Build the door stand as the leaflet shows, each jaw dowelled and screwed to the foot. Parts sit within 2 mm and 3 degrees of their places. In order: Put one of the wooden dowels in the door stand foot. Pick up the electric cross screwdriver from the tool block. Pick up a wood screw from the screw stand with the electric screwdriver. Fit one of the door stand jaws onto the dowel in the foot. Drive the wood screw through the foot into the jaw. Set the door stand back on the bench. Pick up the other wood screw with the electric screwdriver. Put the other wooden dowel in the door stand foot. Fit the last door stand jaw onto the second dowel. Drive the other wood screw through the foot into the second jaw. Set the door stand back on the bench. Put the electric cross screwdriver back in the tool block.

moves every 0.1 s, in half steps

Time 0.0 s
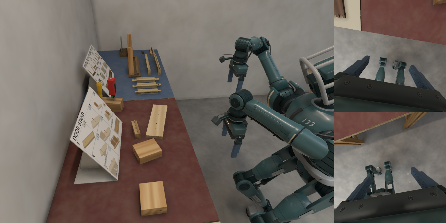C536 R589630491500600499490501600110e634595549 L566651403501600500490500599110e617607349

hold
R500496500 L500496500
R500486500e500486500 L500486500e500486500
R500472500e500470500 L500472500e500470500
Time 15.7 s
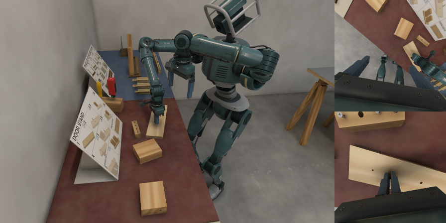C536 R490699498500600499458500591006e471603559 L517615447501600500437500578110e589571430

hold
hold
hold
R500500500
hold
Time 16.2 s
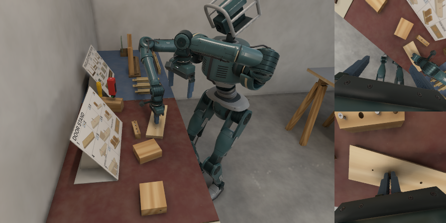C536 R490699498500600499458501591006e471603560 L517615447501600500437500578110e589571430

R500502500
R500502500500500500518
hold
hold
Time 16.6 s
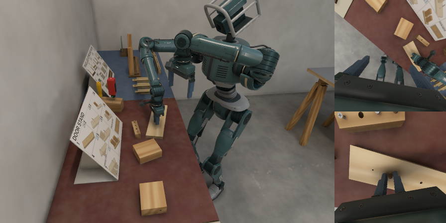C536 R490699498500600499458501591022e471603559 L517615447501600500437500578110e589571430

R501500502
hold
hold
hold
R500488500 L492500502506498503500
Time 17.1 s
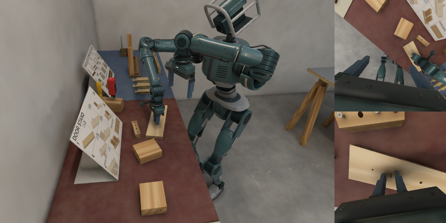C536 R490699499500600499458501591024e471603560 L517615447500600500437500578110e589571430

R498474501 L480500504513498507500
R489456506500502500500 L463500508523496513500
R477444512500504500500 L450500513533492519500
R458436522500510500500 L438496515542488523500
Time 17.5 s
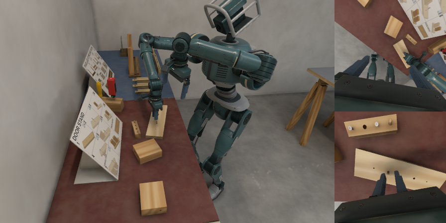C536 R487689500500600499460501592024e471599564 L508615450490598519435479573110e587575428

R439434534502514499540e496464561 L429496515547484525500
R422438546502518499500e498468569 L427498516551480523500
R410442552502520499500e500476572 L433502515551478520500
R406446557500522500500 L447512512551476519500
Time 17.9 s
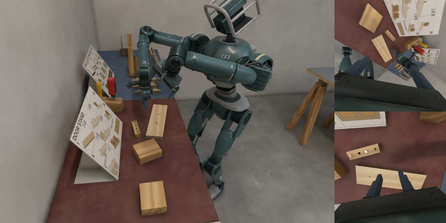C536 R470676510500600500473501596048e470592578 L494615453470582549432446549110e584585425

R406444557500522500500 L460524510551472519500
R406444554502522499500 L474536507549470515500
R405444555503522501500 L486546503548468513500e548564468
R405446555501522502500 L492550502547466511500e552568470
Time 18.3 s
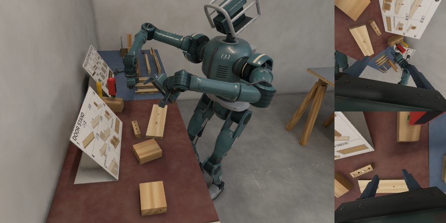C536 R450664522500600500488500599064e471591591 L489623454450557565431428510110e590598419

R405446555501522502500 L494554501548464509500e549568477
R405446555502520499500e506490515 L493552499546464505500e548568484
R405446555502520499500 L494554497545462503500
R406444554501522502500 L494550497544460502500
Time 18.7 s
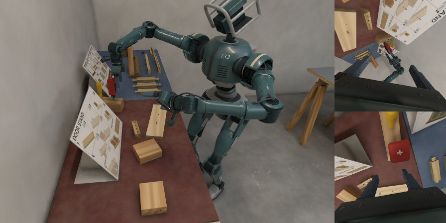C536 R430653533501600500504500600064e472589595 L487634454430533563437429468110e600613415

R413450553501520502500 L495556496543460500500
R427458541501516502500 L494554494540458499500
R444468532503512501500 L494556492539456497500
R466480518503508501500 L494554492538456496500
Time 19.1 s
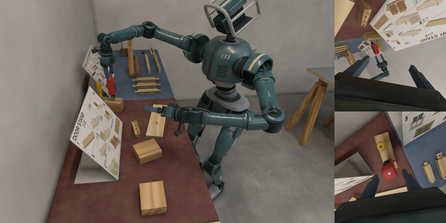C536 R416644542501600500515500599064e472589592 L486645453413518546452445432110e607625415

R482492509 L494558489537456494500
R495498503500502500500 L496558488537454492500
R498500501 L497560490535452488500
L497560490532452488500e492532511
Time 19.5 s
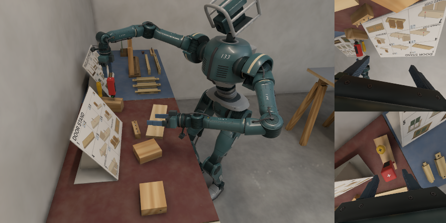C536 R414644542501600500516500599064e472589591 L485658451403516519476469408110e609633417

L498562488531452486500
L501566488528452485500
L501564488527450483500
L502566490525450482500
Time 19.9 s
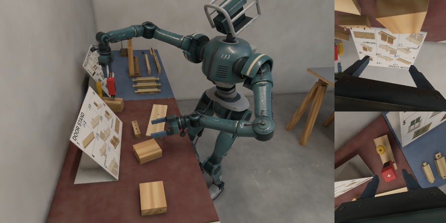C536 R414644542501600500516500599064e472589591 L485671449404526489509490401110e605641420

L503566489523450479500
L505564488520452478500
L506556490517456480500
L505544493512466485500
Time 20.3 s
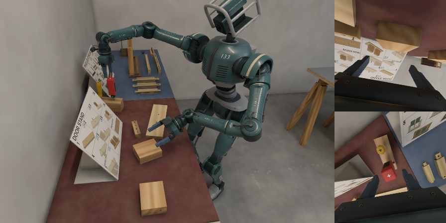C536 R414644542501600500516500599064e472589591 L486684447417543464540499408110e596648426

L504532498508476489500
L502516499503488494500
L502504499501496497500
L501500497
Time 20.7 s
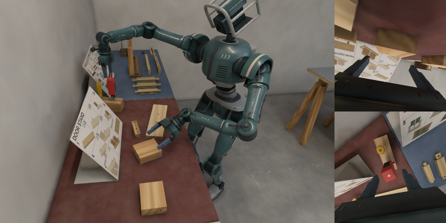C536 R414644542501600500516500599064e472589591 L487687446422547459547500412110e592650429

hold
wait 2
R506500494501496502500
R511498490501492502500
R516498487498488501500
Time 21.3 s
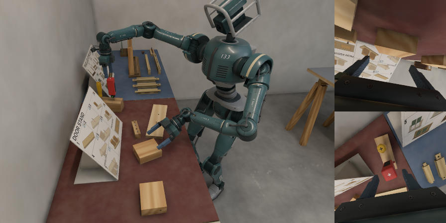C536 R415644541500600501513499599064e472588591 L487687446422547459547500412110e592650429

R518498486498488501500
R512498489500492500500
hold
hold
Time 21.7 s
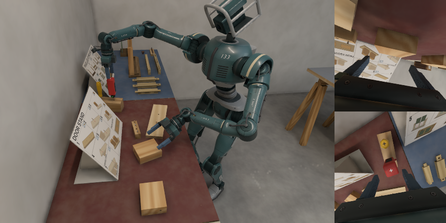C536 R418643539500600500507500600064e472588592 L487687446422547459547500412110e592650429

hold
R500510500
R500518500
R501528502e499504503
